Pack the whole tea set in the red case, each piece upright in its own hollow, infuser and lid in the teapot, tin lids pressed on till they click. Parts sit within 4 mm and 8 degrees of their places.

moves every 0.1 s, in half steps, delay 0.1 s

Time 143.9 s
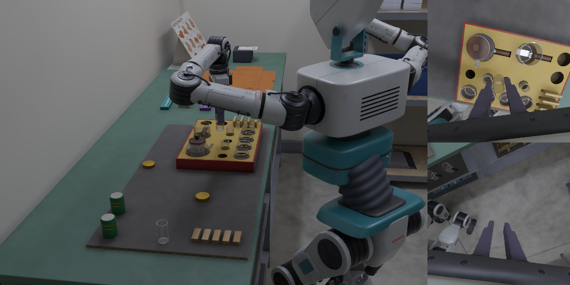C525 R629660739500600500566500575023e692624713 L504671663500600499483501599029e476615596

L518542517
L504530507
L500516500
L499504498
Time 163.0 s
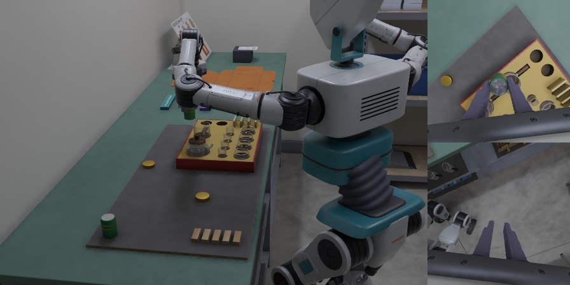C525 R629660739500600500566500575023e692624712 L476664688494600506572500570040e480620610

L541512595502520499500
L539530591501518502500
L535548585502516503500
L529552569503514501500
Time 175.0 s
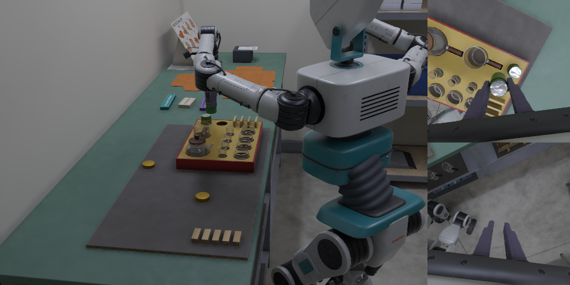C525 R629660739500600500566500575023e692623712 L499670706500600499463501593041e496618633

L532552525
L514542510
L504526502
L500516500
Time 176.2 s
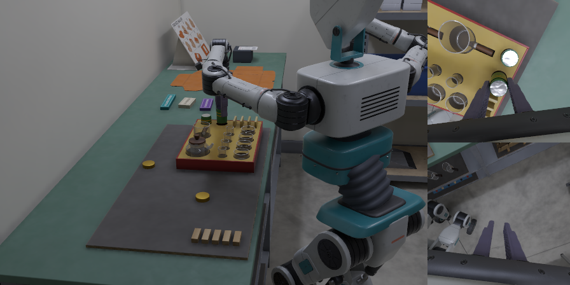C525 R629660739500600500566500575023e692623712 L503682710500600500463500593041e498623636

L500518500
L500524500
L500528500
L500524500
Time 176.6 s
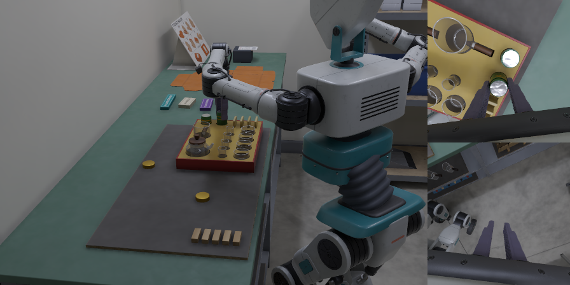C525 R629660739500600500566500575023e692623712 L503687710500600500463500593041e497626635

L500516500
L500508500
hold
hold
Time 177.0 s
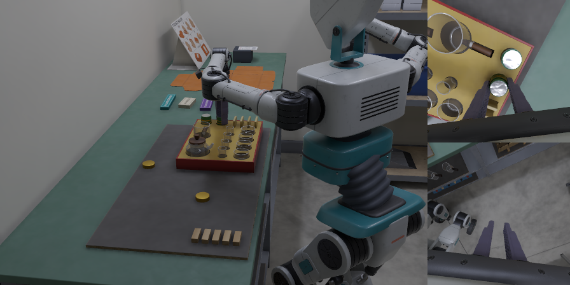C525 R629660739500600500566500575023e692623712 L503689710500600500463500593041e497627635

L500500500500500500510
L500500500500500500508
hold
hold
hold
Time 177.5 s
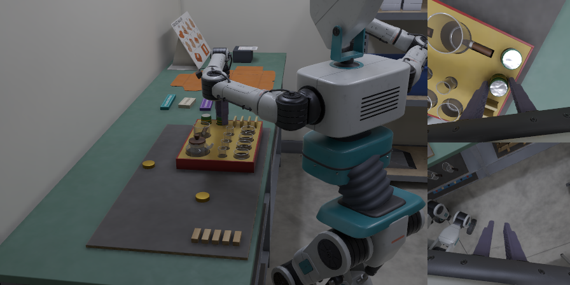C525 R629660739500600500566500575023e692623712 L503689710500600500463500593049e497627635

hold
L500488500
L500464500
L495448496
L487442487499502503500
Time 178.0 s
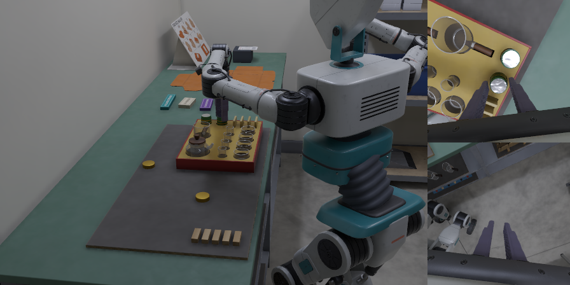C525 R629660739500600500566500575023e692623712 L502683710500600500463500593049e497624635

L471448469499508503500
L450458447499514503500
L436472432498518504500
L432482427498518504500
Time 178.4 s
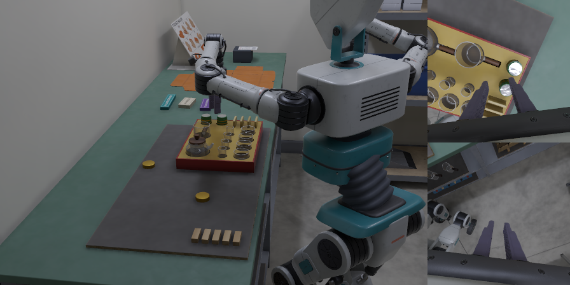C525 R628660739500600500566500575023e692623712 L490673697497600500474499596049e489619626

L431490425496518505508
L429492425496520505500
L429496425499520506500
L431500425499518506500
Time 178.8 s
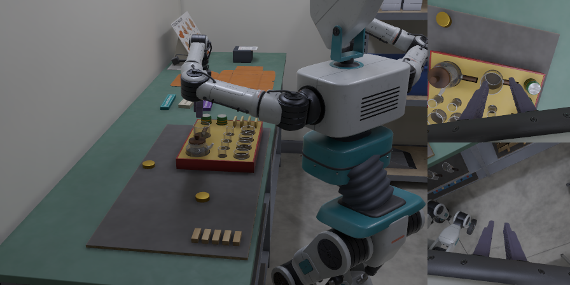C525 R629661739500600500566500575023e692623712 L476671682493600500487499599056e480619609

L431508425498518504500
L431522428498518504500
L432532430499518506500
L435536430499518506500
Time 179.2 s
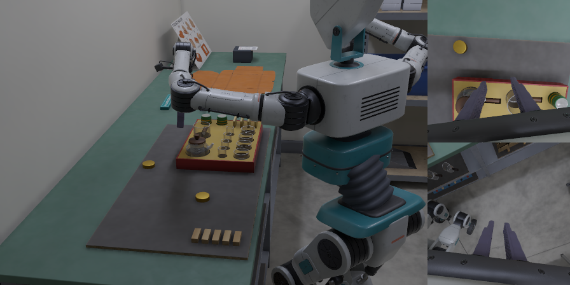C525 R629660739500600500566500575023e692624712 L461675666489599501501500600057e475622592

L435536430499518506500
L435536430499518506500
L436540432500516504500
L436542432500516504500
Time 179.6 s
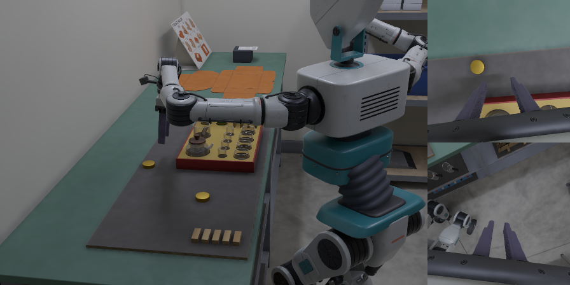C525 R629660739500600500566500575023e692623712 L446684651486599502515500599057e473627577

L445540440500516504500
L461536456500512504500
L474526474
hold
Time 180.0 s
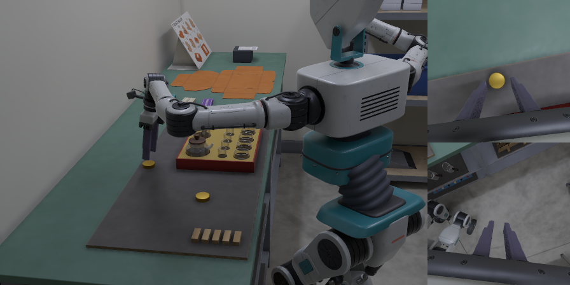C525 R629660739500600500566500575023e692623712 L436692641484599504524500597057e474629568

hold
hold
L500500500
L500504500500502500500
L502524499
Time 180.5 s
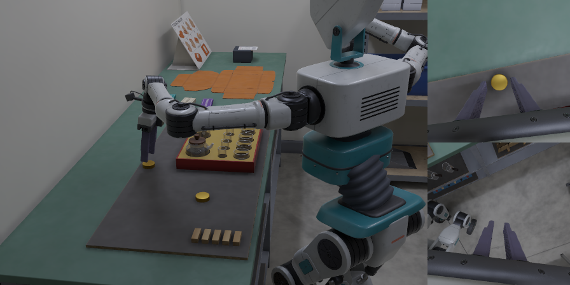C525 R629660739500600500566500575023e692623712 L436692641483599504524500597057e474630568

L503542501e499504498
L501536502
L499520503
L500510500
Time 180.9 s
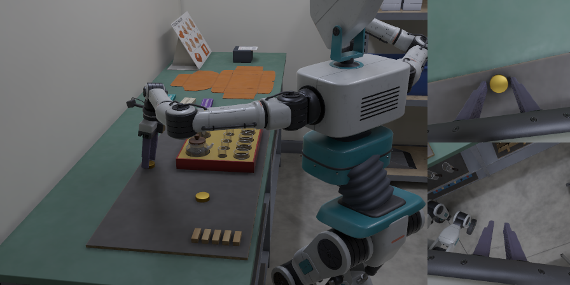C525 R629660739500600500566500575023e692623712 L436699641483599504524500597057e474631568

hold
hold
L500500500500500500476
hold
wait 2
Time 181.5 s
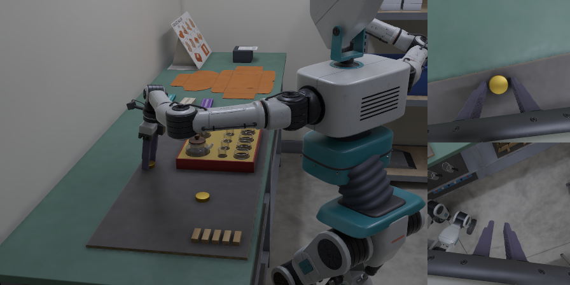C525 R629660739500600500566500575023e692623712 L436700641483599504524500597057e474631568

hold
hold
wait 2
L503478505
L510454515
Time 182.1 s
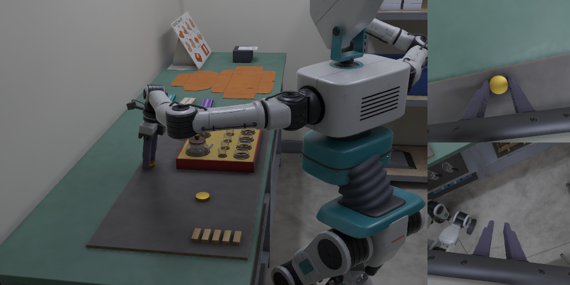C525 R628660739500600500566500575023e692623712 L437698641483599504524500597044e474630568

L527446539
L543446565
L553450576
L555452579
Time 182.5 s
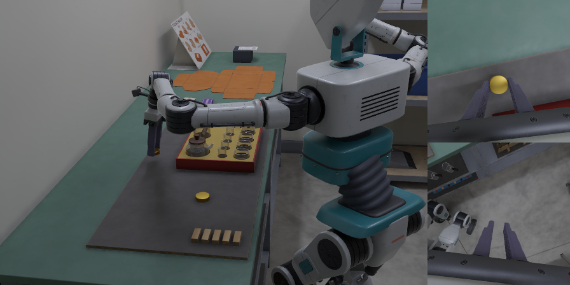C525 R629660739500600500566500575023e692623712 L444687651483599504524500597044e473627578

L554456582
L554456582
L556458581e514472574
L557460582
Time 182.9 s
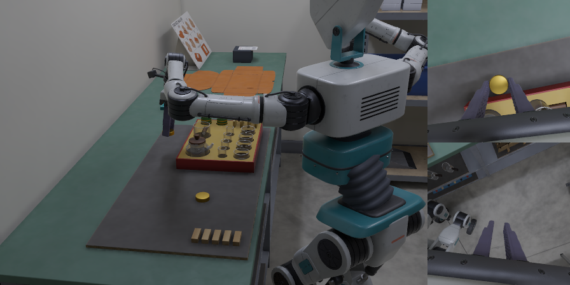C525 R628660739500600500566500575023e692624712 L456677669483599504524500597044e475622595

L556466585
L557472587503500501500
L559484586
L560494587
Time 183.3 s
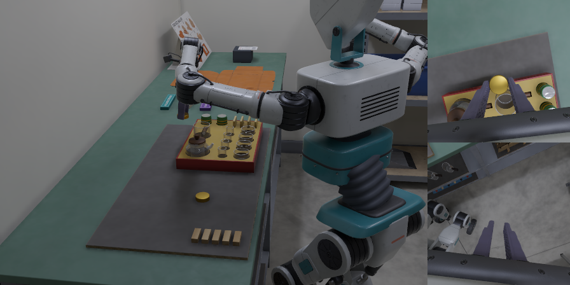C525 R629660739500600500566500575023e692624712 L469670688483599504524500597044e482618614

L561502589
L559506586
L550512575
L539518558
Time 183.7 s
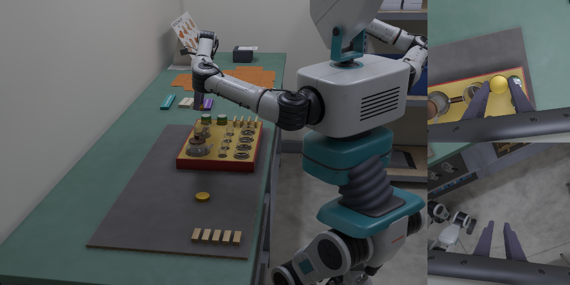C525 R629660739500600500566500575023e692624712 L483671707484599504524500597044e495618632

L520520532
L505518511
L498516501
L499514498500500500500
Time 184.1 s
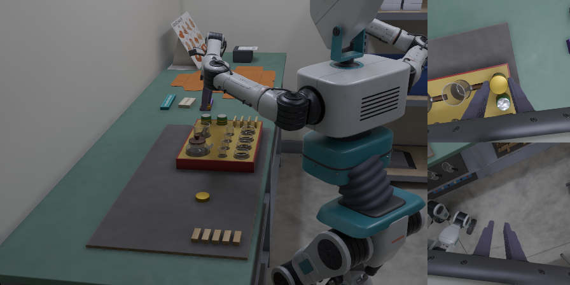C525 R628660739500600500566500575023e692624712 L487675713483598505524500597044e498619636

L500508500
L500502500
hold
hold
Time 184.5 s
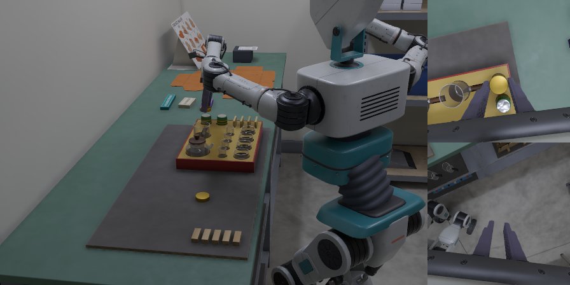C525 R629660739500600500566500575023e692624712 L487677713483598505524500597044e498620636

L502508499
L502516499
L501520497
L500518500
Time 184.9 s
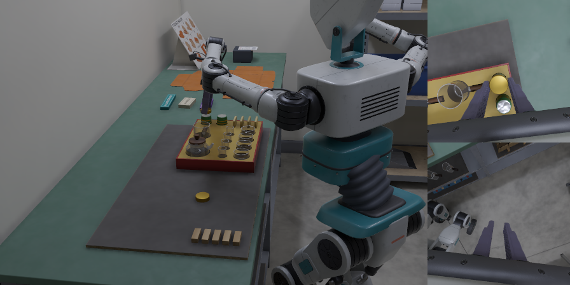C525 R629660739500600500566500575023e692624712 L487679713483598504524500597044e498621635

L500518500
L500518500
L500514500
L500508500
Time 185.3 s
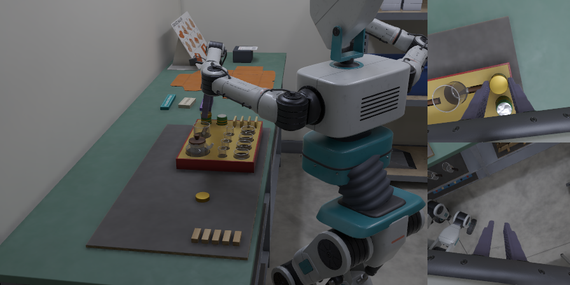C525 R629660739500600500566500575023e692624712 L487683713483598504524500597044e497623635

L500504500
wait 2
L500510500
L498516501
L498522501
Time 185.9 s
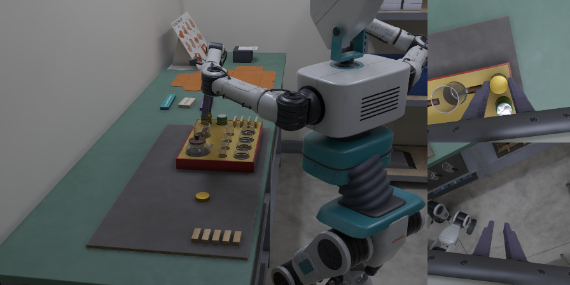C525 R629660739500600500566500575023e692623712 L487683713483598505524499597044e497623635

L497526499
L497530499
L498532501
hold
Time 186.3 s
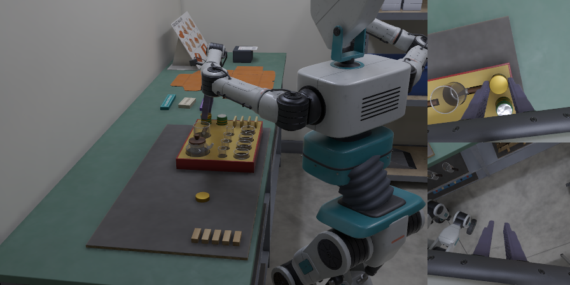C525 R629660739500600500566500575023e692624712 L487684713482598505524499597044e497624635

hold
hold
L500514500
L502498499
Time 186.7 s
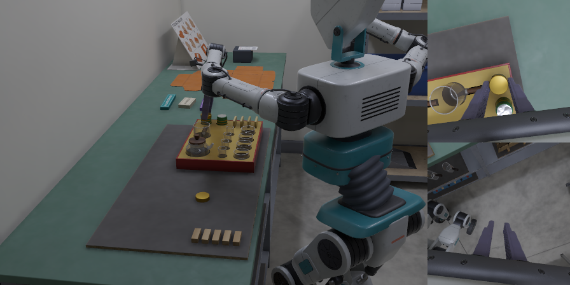C525 R629660739500600500566500575023e692624712 L487684713482598505524499597044e497624635

L502484499
L502474499
L500478500
hold
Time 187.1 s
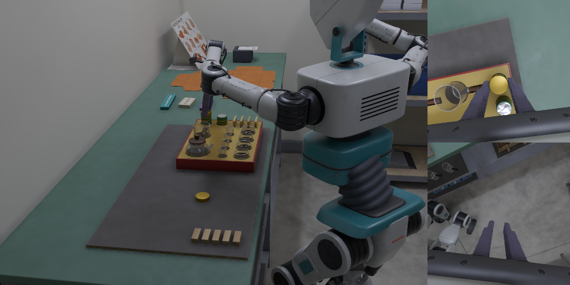C525 R629660739500600500566500575023e692624712 L487680713483598505524500597044e497622635

hold
hold
L503512501
L503522501
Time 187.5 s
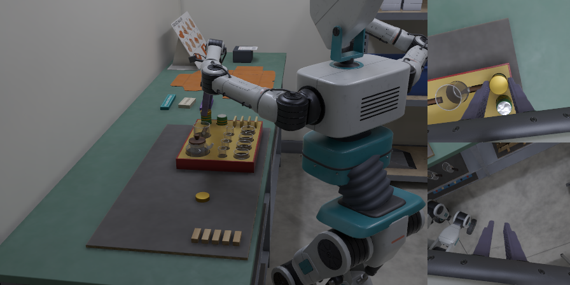C525 R629660739500600500566500575023e692624712 L487681713483598505524500597044e497622635

L502520499
L500510500499500498510
L500504500499500498508
hold
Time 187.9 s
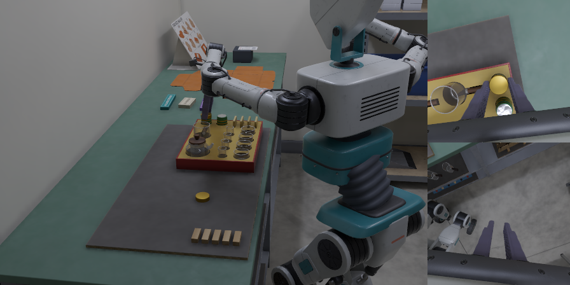C525 R629660739500600500566500575023e692624712 L487684713483598504524500597052e497624635

hold
L500498500
L499478498
L495456496500496500500
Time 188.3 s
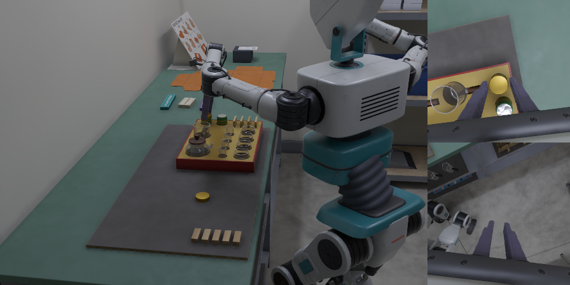C525 R629660739500600500566500575023e692624712 L487681713483599504524500597052e497623635

L477454479500484500500
L458466460500470500500
L439474441500456500500
L429482429500446500505
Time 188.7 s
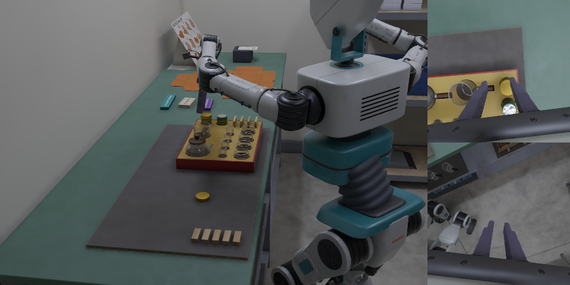C525 R629660739500600500566500575023e692624712 L476673703483598500497500600052e493619630

L427490423500442500500
L431496418500438500500
L437502415499436498500
L442506412497434499500
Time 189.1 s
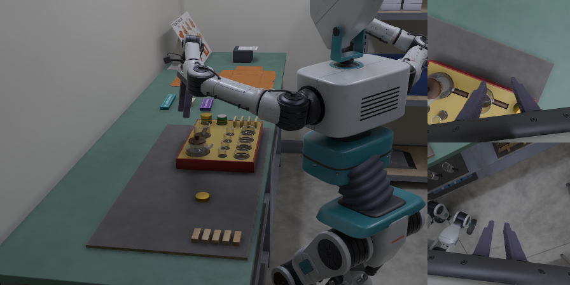C525 R629660739500600500566500575023e692624712 L461673684485599492450500587057e485619618

L447510408498430501500
L452512405500428500500
L461512401500426500500
L470512401500424500500
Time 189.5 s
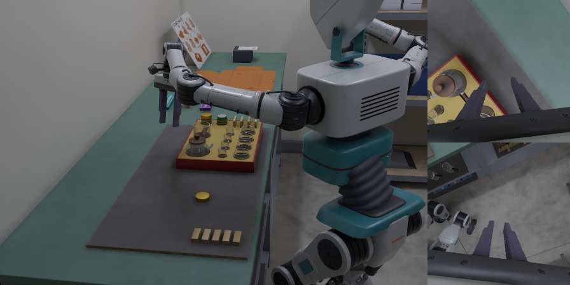C525 R628660739500600500566500575023e692624712 L451675663491599485411499546057e477621604

L480514397499422498500
L490514395499422498500
L502514395499422498500
L510516396500422500500
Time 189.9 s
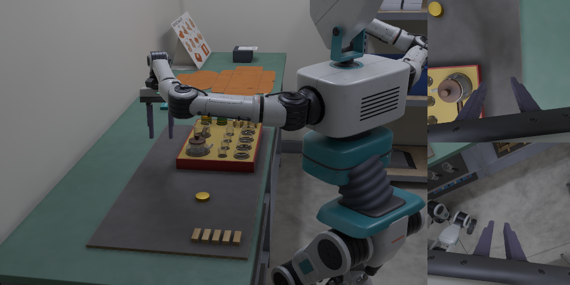C525 R629660739500600500566500575023e692624712 L449678642501599483400500495057e473624584

L521516399500422500500
L530516401499422498500
L538516403499426498500
L545518407499430498500
